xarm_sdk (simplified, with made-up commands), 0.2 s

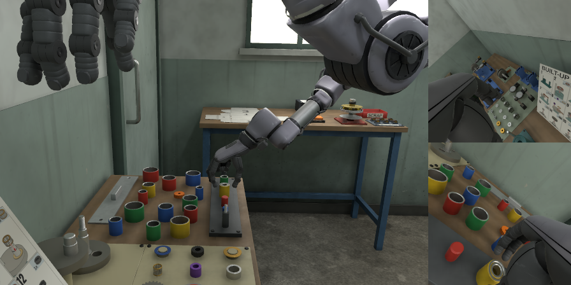R 209 -410 58, 4 -3 -100, 88 -48 5, 45, tips 15 17 124, 23 76 125, 5 76 126, -11 40 65, -27 38 59. L 679 185 465, 0 0 -100, -65 -76 0, 96, tips 15 12 123, 26 -105 124, 5 -106 125, -16 -106 122, -40 -102 103. Base. Camera 731 492 484, -45 -85 -27, -88 47 2
right.set_servo_cartesian([208.6, -410.1, 58.4, 177.2, 0.1, 61.5])
right.set_gripper_position(395)
right.move_thumb(14.9, 16.8, 124.4)
right.move_index(23.1, 76.3, 125.2)
right.move_middle(5.0, 76.5, 125.6)
right.move_ring(-11.3, 40.1, 65.3)
right.move_little(-27.1, 37.7, 59.0)
left.set_servo_cartesian([678.9, 184.9, 464.9, -179.8, 0.2, -40.2])
left.set_gripper_position(850)
left.move_thumb(15.0, 12.0, 123.1)
left.move_index(25.9, -105.4, 124.4)
left.move_middle(5.0, -106.2, 125.3)
left.move_ring(-16.1, -106.3, 121.7)
left.move_little(-39.7, -102.0, 103.2)
base.move(0.0, 0.0, 0.0)

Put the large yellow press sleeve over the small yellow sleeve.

right.set_servo_cartesian([220.4, -417.7, 84.2, 177.2, 0.2, 61.6])
right.set_gripper_position(426)
right.move_thumb(14.9, 14.3, 124.4)
right.move_index(23.1, 79.3, 125.2)
right.move_middle(5.0, 79.0, 125.6)
right.move_ring(-11.3, 40.1, 66.2)
right.move_little(-27.2, 37.5, 58.7)
left.set_servo_cartesian([679.1, 184.5, 464.9, -179.8, 0.1, -40.3])
